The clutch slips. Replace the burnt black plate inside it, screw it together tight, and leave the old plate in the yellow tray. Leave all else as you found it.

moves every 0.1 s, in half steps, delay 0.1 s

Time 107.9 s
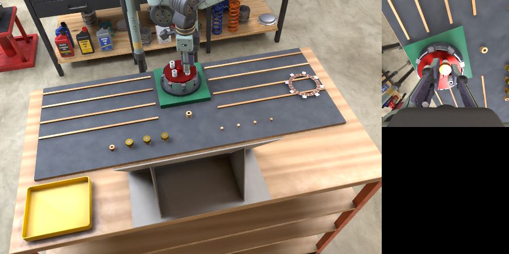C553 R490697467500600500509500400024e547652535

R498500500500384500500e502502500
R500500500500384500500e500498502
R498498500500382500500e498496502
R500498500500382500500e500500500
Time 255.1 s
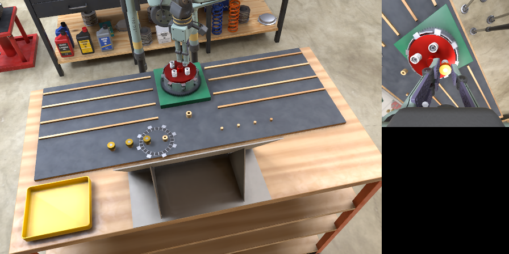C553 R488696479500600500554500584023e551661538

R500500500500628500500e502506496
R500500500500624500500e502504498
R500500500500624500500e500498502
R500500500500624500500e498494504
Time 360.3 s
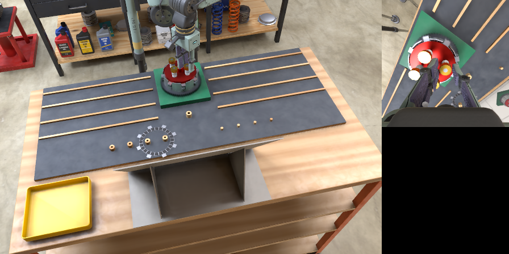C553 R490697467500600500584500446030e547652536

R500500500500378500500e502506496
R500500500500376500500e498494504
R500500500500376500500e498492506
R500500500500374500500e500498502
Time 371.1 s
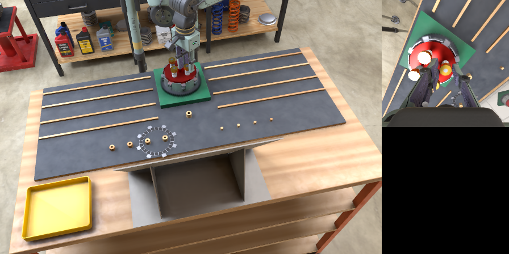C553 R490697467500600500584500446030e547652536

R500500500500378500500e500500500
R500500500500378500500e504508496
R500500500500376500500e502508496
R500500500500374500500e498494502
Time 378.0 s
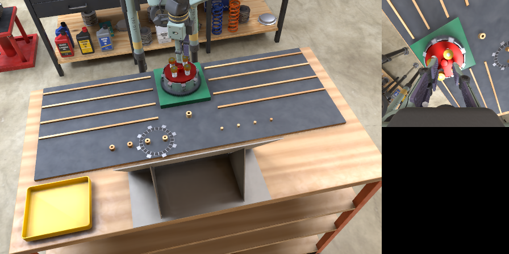C553 R485688471500600500491500400031e545648534

R490500506500394500500e500500500
R490500508500396500500e500498502
R490500508500396500500e500500498
R490498506500394500500e500500498
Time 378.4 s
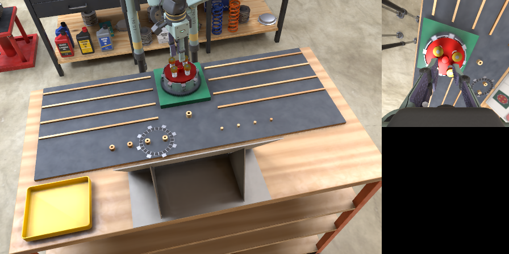C553 R483688472500600500562500422031e545648534

R490500506500394500500e500500496
R490500506500394500500e502504494
R490500508500394500500e500500498
R490500508500394500500e500500498
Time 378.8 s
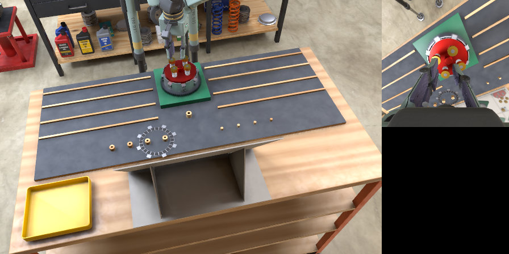C553 R480688474500600500599500485031e545648533

R492500506500392500500e498494502
R492500506500396500500e498496500
R490500506500394500500e500502496
R488498506500394500500e502504494
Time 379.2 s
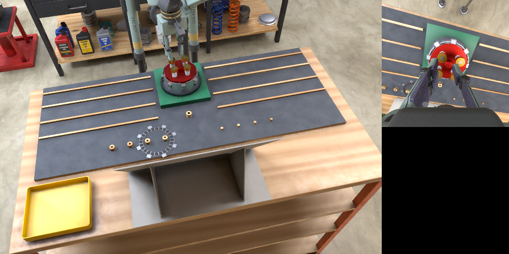C553 R479688475500600500581500559031e544648533

R490498506500398500500e500500496
R492500506500402500500e500498498
R492500506500414500500e498498500
R494500504500438500500e494488508
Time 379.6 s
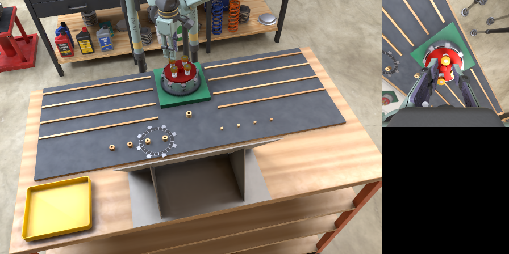C553 R477688476500600500530500595031e544647532

R496500502500462500500
hold
hold
hold
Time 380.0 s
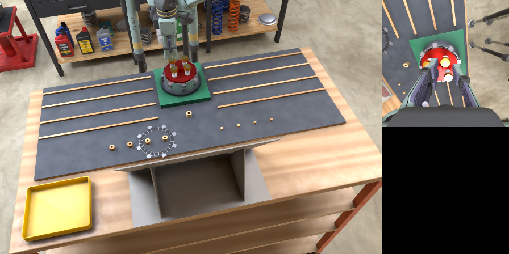C553 R476688477500600500499500600031e543645534

R500512500
R500526502
R500530500
R500526500
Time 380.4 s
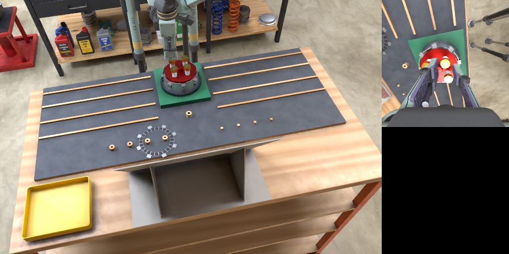C553 R476690477500600500499500600031e543646534

R500520500
R500518500
R500518500
R500516500
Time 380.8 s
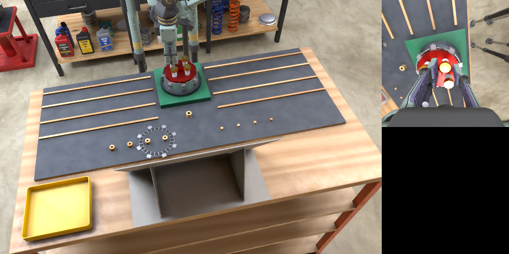C553 R476695477500600500499500600031e544647534

hold
R500502500
R500500500500500500481
hold
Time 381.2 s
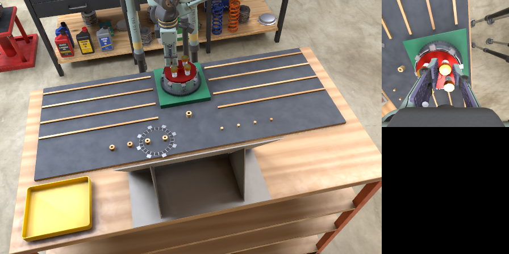C553 R476697477500600500499500600030e545648534

hold
hold
hold
hold
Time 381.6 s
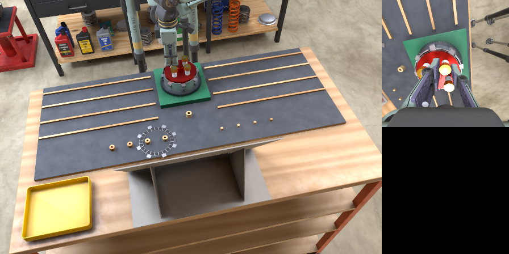C553 R476697477500600500499500600023e545648534

hold
hold
R500500500500526500500
R500500500500558500500e517542470
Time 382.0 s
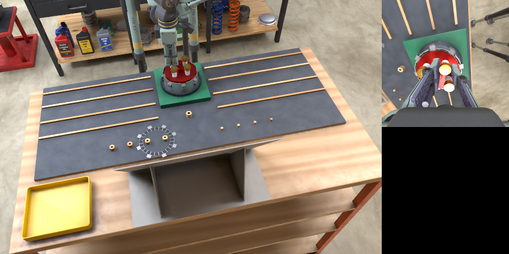C553 R476697477500600500501500600023e545649533

R500500500500586500500
R500500500500600500500
R500500500500610500500e513548466
R500500500500614500500e506524484
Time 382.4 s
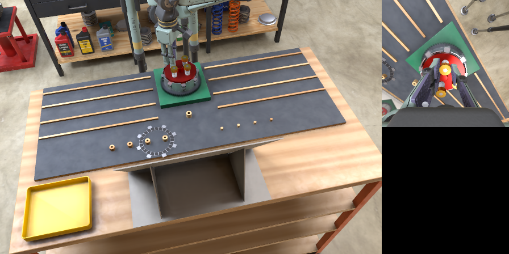C553 R476697477500600500551500586022e548658527

R500500500500614500500e502512492
R500500500500612500500e500502498
R500500500500612500500e500500500
R500500500500614500500e500498502
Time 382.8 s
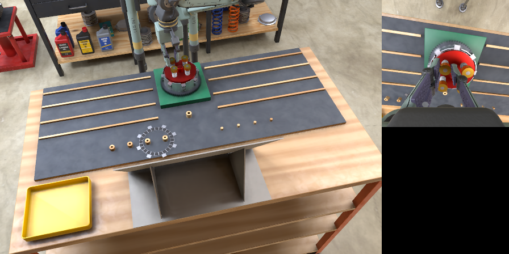C553 R476697477500600500599500514023e549661524

R500500500500614500500e500502498
R500500500502612500500e498496500
R500498502502612500500e500500498
R500498502500608500500e500504498
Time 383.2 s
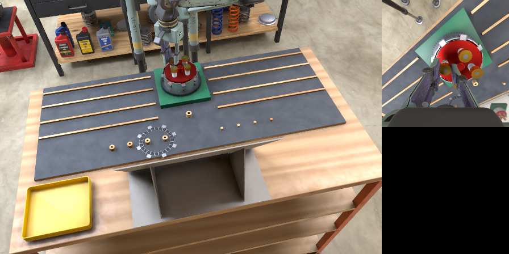C553 R476697477500600500579500438022e548661524

R500498502500570500500e500504498
R500498502500530500500
hold
hold
